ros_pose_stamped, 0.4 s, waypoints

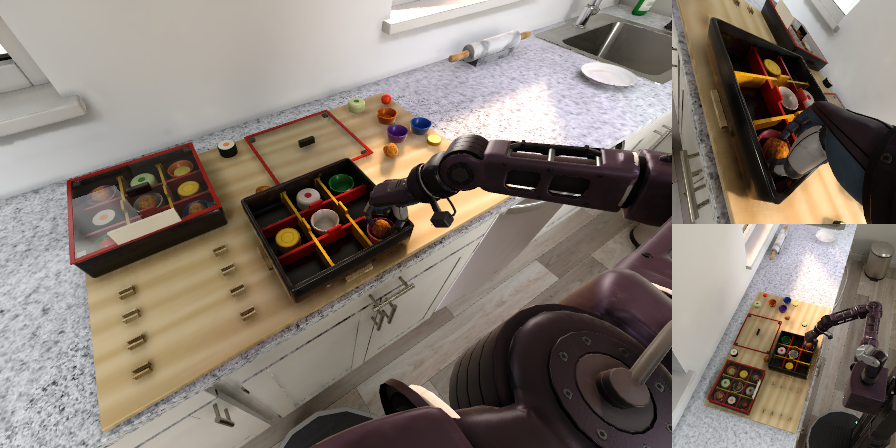R 372 -306 965, 0 1 -100, 81 59 1, 20, tips 13 17 104, 12 62 105, 6 37 54, -8 35 49, -18 34 44. Base. Camera 114 -43 1420, 53 -32 -79, -52 -85 0
pose: {position: {x: 0.3717, y: -0.3058, z: 0.9651}, orientation: {x: -0.454, y: -0.891, z: -0.004, w: 0.000}}
gripper: {position: 0.0202}
thumb: {thumb_x: 0.0130, thumb_y: 0.0170, thumb_z: 0.1043}
index: {index_x: 0.0125, index_y: 0.0620, index_z: 0.1052}
middle: {middle_x: 0.0055, middle_y: 0.0375, middle_z: 0.0543}
ring: {ring_x: -0.0082, ring_y: 0.0351, ring_z: 0.0485}
little: {little_x: -0.0185, little_y: 0.0342, little_z: 0.0441}
base: {forward: 0.0000, left: 0.0000, turn_left: 0.000}

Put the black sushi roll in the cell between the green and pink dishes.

pose: {position: {x: 0.3721, y: -0.3060, z: 0.9871}, orientation: {x: -0.454, y: -0.891, z: 0.000, w: 0.000}}
gripper: {position: 0.0201}
thumb: {thumb_x: 0.0130, thumb_y: 0.0165, thumb_z: 0.1043}
index: {index_x: 0.0126, index_y: 0.0623, index_z: 0.1052}
middle: {middle_x: 0.0055, middle_y: 0.0368, middle_z: 0.0611}
ring: {ring_x: -0.0081, ring_y: 0.0347, ring_z: 0.0535}
little: {little_x: -0.0185, little_y: 0.0342, little_z: 0.0471}
base: {forward: 0.0000, left: -0.0002, turn_left: 0.000}
